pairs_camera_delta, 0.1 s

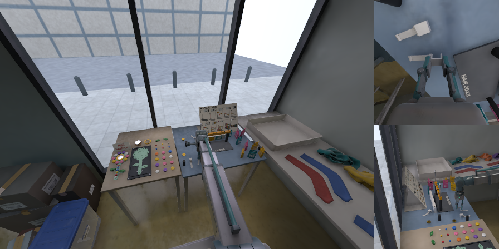R 99 257 1022, 0 80 60, 14 -59 79, 24. Base. Camera 823, 0 -80 -60

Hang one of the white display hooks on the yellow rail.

position x=+16 y=-58 z=-20 rotation rx=+0.0 ry=-1.6 rz=-1.8 grip=-22 | base forward=+0 left=+0 turn_left=+0.0
